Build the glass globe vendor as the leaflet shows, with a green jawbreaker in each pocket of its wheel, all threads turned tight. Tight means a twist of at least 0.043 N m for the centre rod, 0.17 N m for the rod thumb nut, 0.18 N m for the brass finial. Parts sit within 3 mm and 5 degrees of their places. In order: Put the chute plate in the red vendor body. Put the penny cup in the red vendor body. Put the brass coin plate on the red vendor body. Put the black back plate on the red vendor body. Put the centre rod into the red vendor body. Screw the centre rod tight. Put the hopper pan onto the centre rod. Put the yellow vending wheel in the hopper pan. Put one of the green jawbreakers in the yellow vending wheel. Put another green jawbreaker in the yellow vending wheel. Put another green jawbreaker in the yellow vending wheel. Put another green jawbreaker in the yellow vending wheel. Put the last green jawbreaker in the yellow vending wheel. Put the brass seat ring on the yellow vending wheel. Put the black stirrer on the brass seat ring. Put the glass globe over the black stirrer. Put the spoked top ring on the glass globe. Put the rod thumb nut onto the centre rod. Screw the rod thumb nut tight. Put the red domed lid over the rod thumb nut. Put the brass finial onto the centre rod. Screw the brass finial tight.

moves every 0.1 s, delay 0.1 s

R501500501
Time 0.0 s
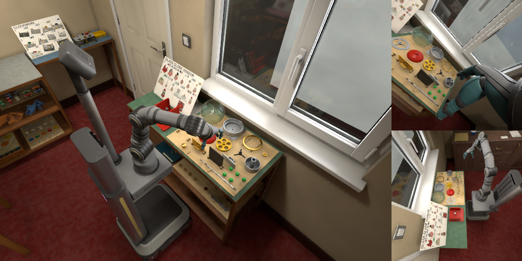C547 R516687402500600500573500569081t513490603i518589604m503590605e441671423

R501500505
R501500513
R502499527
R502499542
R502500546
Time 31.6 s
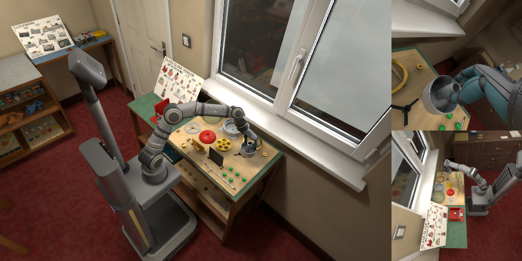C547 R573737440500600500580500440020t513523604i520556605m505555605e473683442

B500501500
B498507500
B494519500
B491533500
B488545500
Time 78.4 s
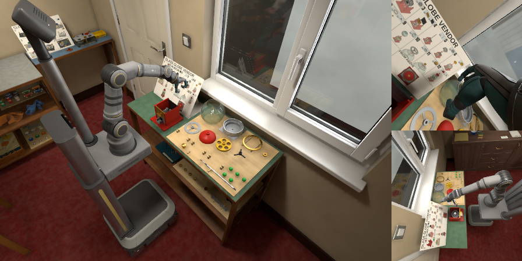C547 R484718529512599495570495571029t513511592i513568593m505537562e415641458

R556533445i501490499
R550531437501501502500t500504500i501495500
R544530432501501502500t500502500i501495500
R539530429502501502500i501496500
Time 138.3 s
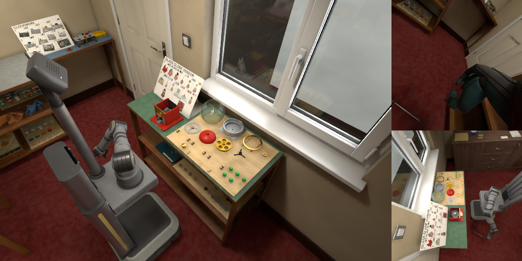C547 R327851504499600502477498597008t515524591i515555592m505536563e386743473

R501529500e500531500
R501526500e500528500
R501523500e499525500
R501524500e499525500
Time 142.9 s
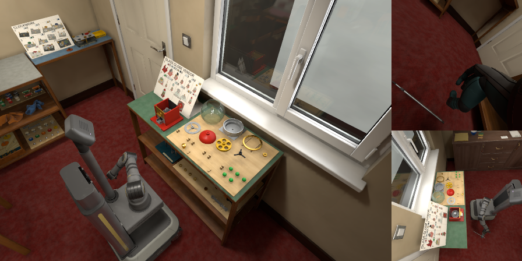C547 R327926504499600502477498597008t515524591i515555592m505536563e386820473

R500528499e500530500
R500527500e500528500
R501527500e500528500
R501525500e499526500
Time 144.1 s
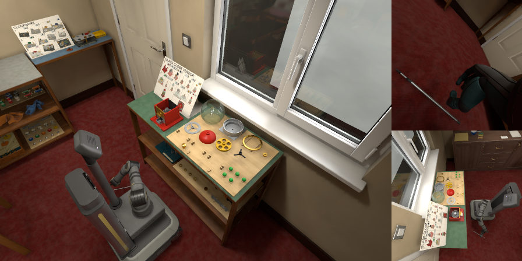C547 R327952503499600502477498597008t515524591i515555592m505536563e386845473

Re502510501
hold
R500501500
hold
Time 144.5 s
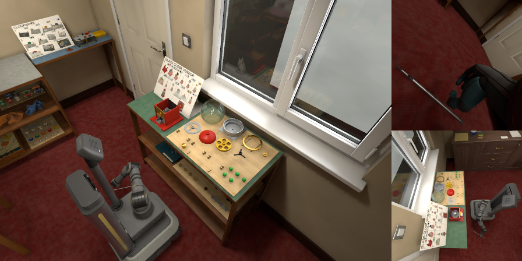C547 R328955503499600502477498597008t515524591i515555592m505536563e386848473

hold
R500503500
R500508500
R499516500
R499523500
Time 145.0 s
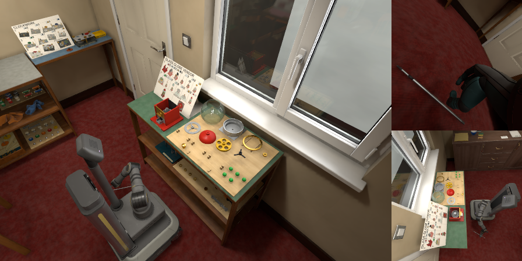C547 R327956503499600502477498597008t515524591i515555592m505536563e386850473

R499529500
R499532501
R499532501
R498531500501499500500
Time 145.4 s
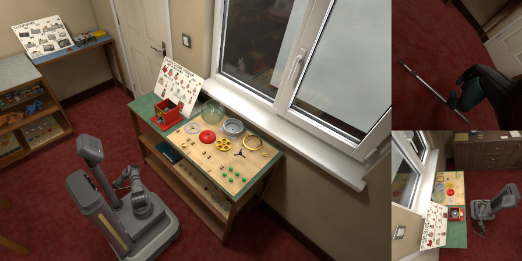C547 R327966504499600501477499597008t515524591i515555592m505536563e383858470

R499525500
R499519499
R500511500
R500505500500500500500
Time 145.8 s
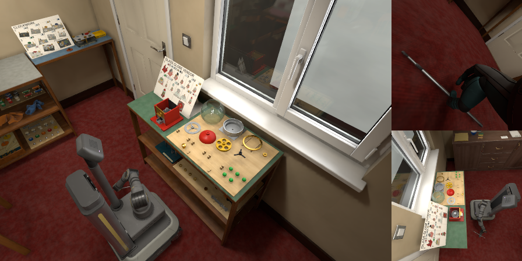C547 R327973504500600502477498597008t515524591i515555592m505536563e381864468

hold
hold
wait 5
R499499501
hold
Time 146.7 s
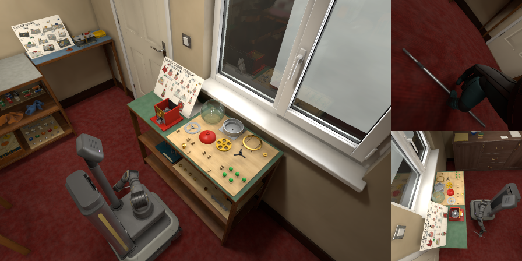C547 R327974504500600502477498597008t515524591i515555592m505536563e381865468

hold
hold
hold
R500502500
R501505500
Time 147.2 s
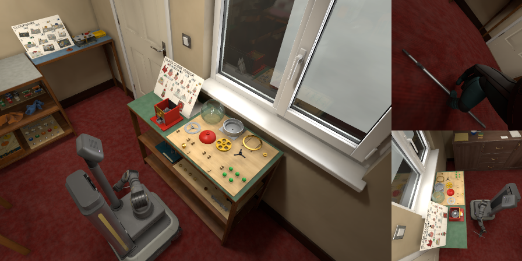C547 R326974504500600502477498597008t515524591i515555592m505536563e381865467

R501511500
R501515500
R501516500
R500513500
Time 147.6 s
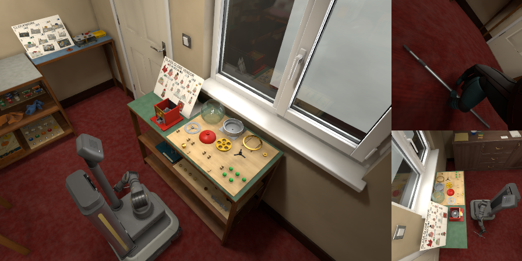C547 R327979504500600502477498597008t515524591i515555592m505536563e380869466

R500508500
R500504500
hold
hold
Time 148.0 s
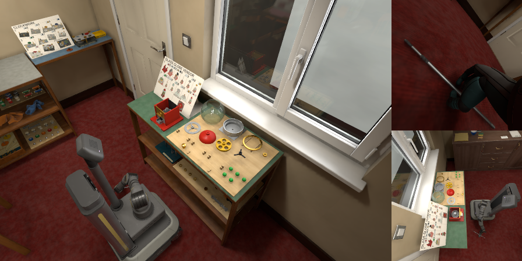C547 R327981504500600502477498597008t515524591i515555592m505536563e379871464

R500500500
Rt500505500i501495500
hold
Ri501495500
Ri500495500
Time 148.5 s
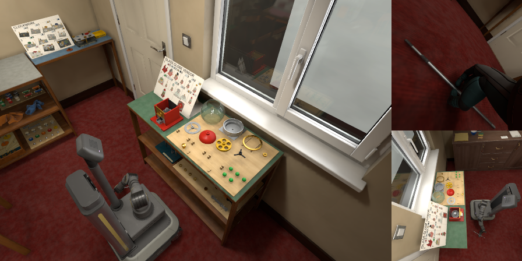C547 R327981504500600502477498597002t515529591i515550592m505536563e379871464

Ri500495500
Rt500502500i500495500
Rt500499499i500499499
Rt500502498i500498498m500500498
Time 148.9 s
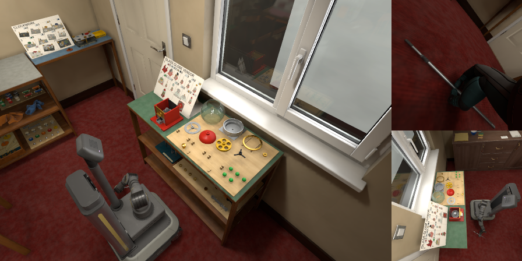C547 R327981504500600502477498597000t515529591i515546592m506536563e379871464

Rt500503498m500500497
Rt501504498i501497499
R500498500m500500497
R500496500m500500497
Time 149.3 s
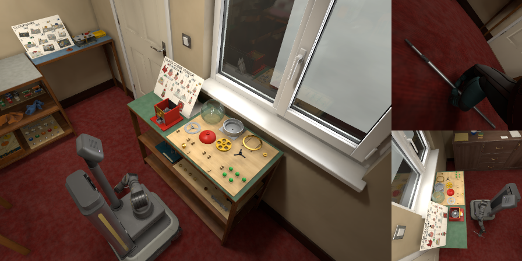C547 R327981504500600502477498597000t515530590i516546591m506536559e379871464

R500493500t500503499i500496499
R500489500m500500497
R500485500
R500483500
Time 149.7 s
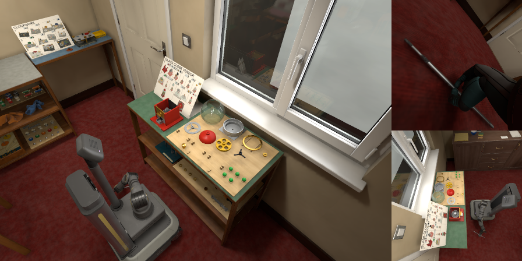C547 R327978504500600502477498597000t515530590i516545592m506537556e380868466

R500483500m500501498
R500486500
R500490500
R500494500
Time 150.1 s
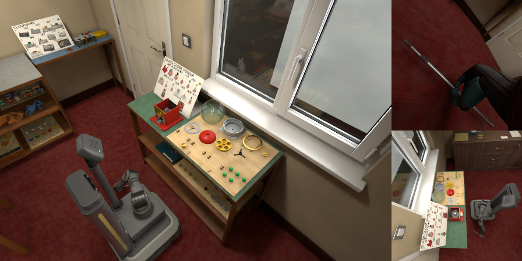C547 R327974504500600502477498597000t515530590i516545592m506538554e381864468

hold
hold
hold
Rt501504498i501496497
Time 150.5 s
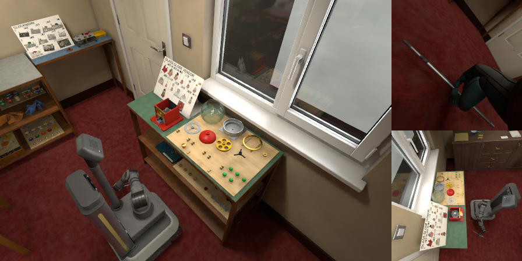C547 R327973504500600502477498597000t515530590i516545592m506538554e381864468

hold
hold
R500498500
R500494500e503496501
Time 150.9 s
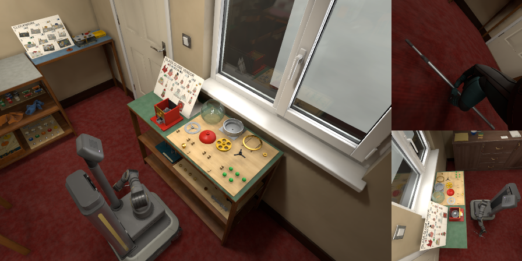C547 R327973504500600502477498597000t515530590i516545592m506538554e381864468

R500487500e503489501
R500479500e503481501
R501471500e503473502
R501469500e502471502
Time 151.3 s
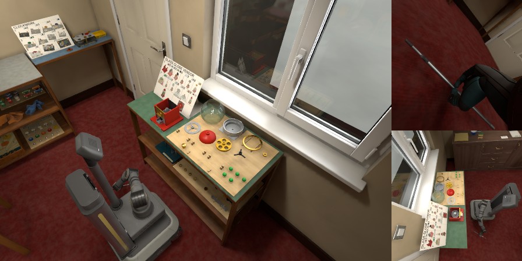C547 R327968504500600502477498597000t515530590i516545592m506538554e382859468

R500470500e501471501
R500473500e500474500
R500473500e500474500
R500474500e500474500
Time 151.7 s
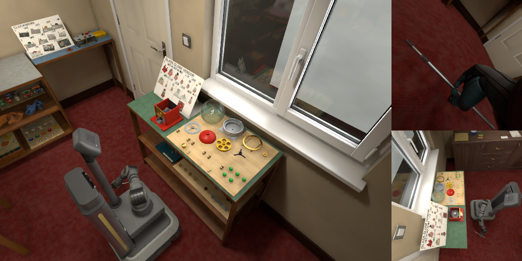C547 R327959504500600502477498597000t515530590i516545592m506538554e382850469

R500474500e500475500
R500475500e500475500
R500475500e500476500
R500475500e500476500
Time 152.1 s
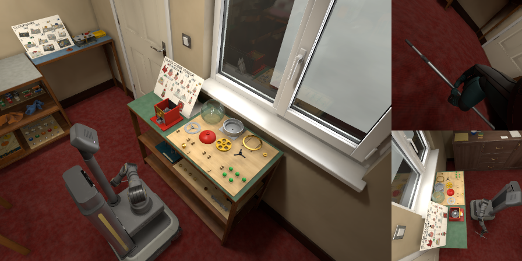C547 R327950504500600502477498597000t515530590i516545592m506538554e382842469

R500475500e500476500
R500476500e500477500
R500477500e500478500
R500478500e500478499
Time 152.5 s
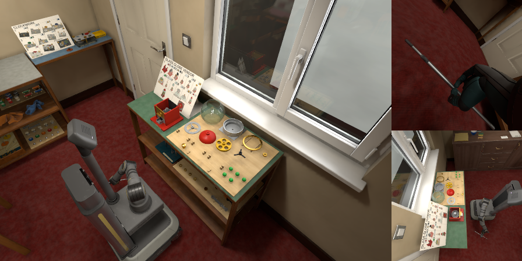C547 R326944504500600502477498597000t515530590i516545592m506538554e382835469

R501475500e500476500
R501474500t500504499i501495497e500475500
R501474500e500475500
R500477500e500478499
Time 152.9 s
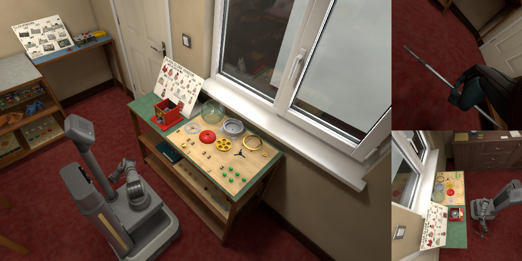C547 R327936504500600502477498597000t515529591i516545592m506538554e382827469

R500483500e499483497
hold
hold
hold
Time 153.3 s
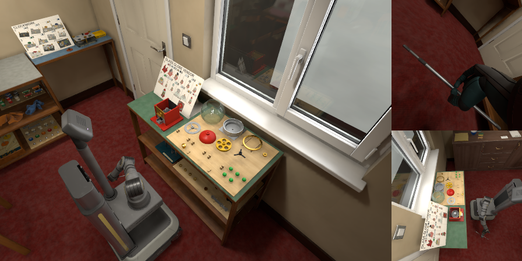C547 R327933504500600502477498597000t515529591i516545592m506538554e382823468

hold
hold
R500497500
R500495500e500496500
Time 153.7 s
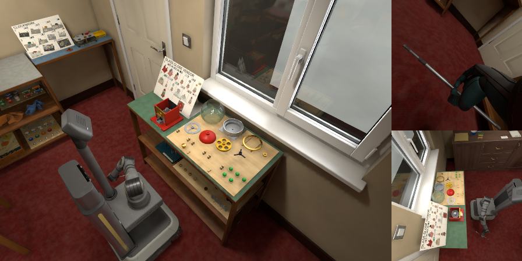C547 R327932504500600502477498597000t515529591i516545592m506538554e382823468

R500491500e500492500
R500487500e500487500
R500482500e500483500
R500478500e500479500
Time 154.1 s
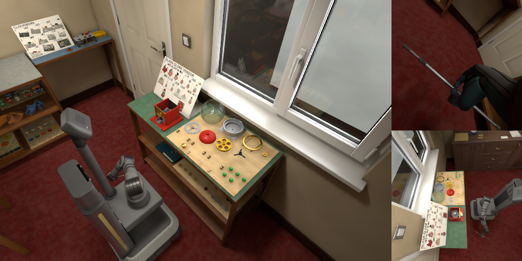C547 R326929504500600502477498597000t515529591i516545592m506538554e382820468

R501474500e501475500
R501471500e501471501
R501468500e501469502
R500468500e501469502
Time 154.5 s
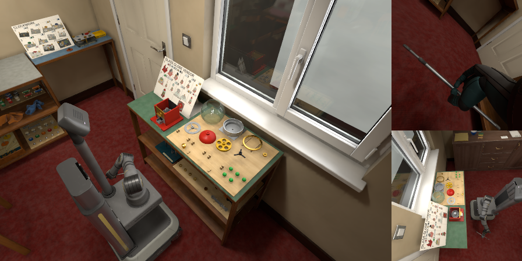C547 R327921504500600502477498597000t515529591i516545592m506538554e382811468

R500470500e501471501
R500472500e501473500
R500472500e500473500
R501474500e500474500
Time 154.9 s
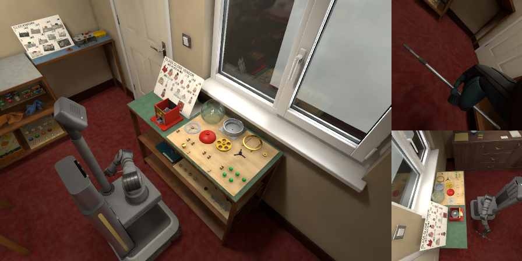C547 R326911504500600502477498597000t515529591i516545592m506538554e382802469

R501474500e500475500
R501473500e500474500
R500471500e501472500
R500472500e500473500
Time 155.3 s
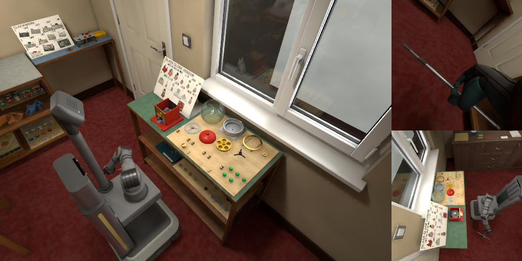C547 R327902504500600502477498597000t515529591i516545592m506538554e382794469

R500474500e500475500
R500474500e500475500
R500474500e500474500
R501474500e500475500
